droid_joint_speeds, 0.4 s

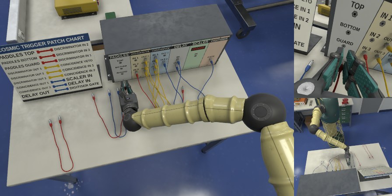R joints 104 32 45 86 25 65 121, 1020 -334 97, 82 -46 -34, -49 -87 0, 11. Torso joints 679. Camera 594 -68 989, 31 -31 -90, -67 -74 2

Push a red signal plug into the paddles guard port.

[-0.01, -0.01, 0.00, -0.01, 0.00, 0.00, 0.00, 1.00, 0.000]
